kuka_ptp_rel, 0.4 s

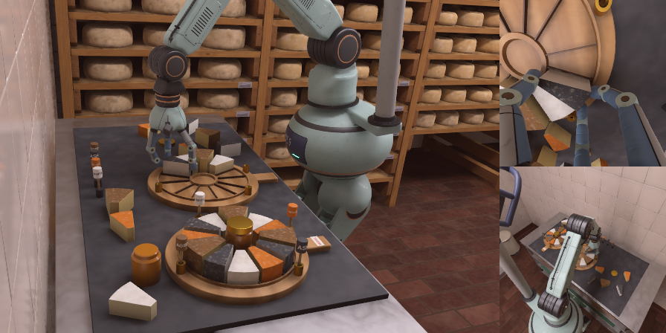R joints -15 40 97 -4 38 58, 494 131 864, -1 -2 -100, 76 -65 0, 58, tips 0 -74 147, 17 8 146, -16 8 147. Torso joints 293. Base. Camera 723 1294 1359, -34 -86 -39, -94 33 8

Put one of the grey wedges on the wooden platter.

PTP_REL {A1 0.00, A2 0.12, A3 -0.05, A4 0.00, A5 -0.06, A6 0.00}
GRIP(67.5)
SET_thumb({thumb_x 0.0, thumb_y -1.4, thumb_z 1.3})
SET_index({index_x 7.3, index_y 4.6, index_z 0.8})
SET_middle({middle_x -8.2, middle_y 5.2, middle_z 0.7})
